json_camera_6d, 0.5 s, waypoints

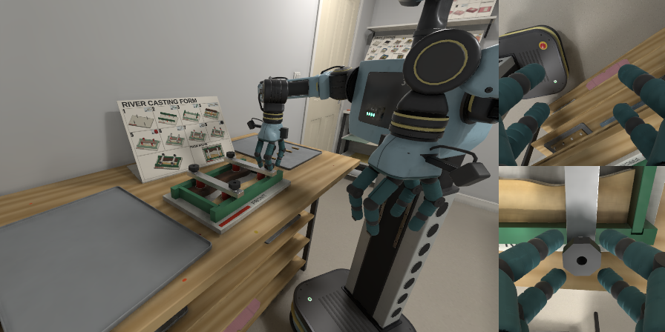R 65 -10 724, -4 92 39, 60 -30 74, 27, tips 19 -21 131, 19 21 131, -19 22 131, -19 -22 131. L 215 82 351, -4 92 39, -98 4 -17, 56, tips 19 36 131, 19 -36 131, -19 -36 131, -19 36 131. Base. Camera 376, 4 -92 -39
{"right": {"position": [0.065, -0.010, 0.724], "rotation": [-0.800, -0.262, 0.540, 0.599, -0.296, 0.744], "gripper": 0.027, "thumb": [0.019, -0.021, 0.131], "index": [0.019, 0.021, 0.131], "middle": [-0.019, 0.022, 0.131], "ring": [-0.019, -0.022, 0.131]}, "left": {"position": [0.215, 0.082, 0.351], "rotation": [0.173, 0.391, -0.904, -0.984, 0.036, -0.173], "gripper": 0.056, "thumb": [0.019, 0.036, 0.131], "index": [0.019, -0.036, 0.131], "middle": [-0.019, -0.036, 0.131], "ring": [-0.019, 0.036, 0.131]}, "base": [0.000, 0.000, 0.000]}

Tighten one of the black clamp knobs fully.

{"right": {"position": [0.065, -0.005, 0.726], "rotation": [-0.800, -0.259, 0.541, 0.598, -0.290, 0.747], "gripper": 0.000, "thumb": [0.019, -0.005, 0.127], "index": [0.019, 0.000, 0.125], "middle": [-0.019, 0.000, 0.125], "ring": [-0.019, 0.000, 0.125]}, "left": {"position": [0.215, 0.082, 0.351], "rotation": [0.173, 0.391, -0.904, -0.984, 0.037, -0.173], "gripper": 0.056, "thumb": [0.019, 0.036, 0.131], "index": [0.019, -0.037, 0.131], "middle": [-0.019, -0.036, 0.131], "ring": [-0.019, 0.036, 0.131]}, "base": [0.000, 0.000, 0.000]}
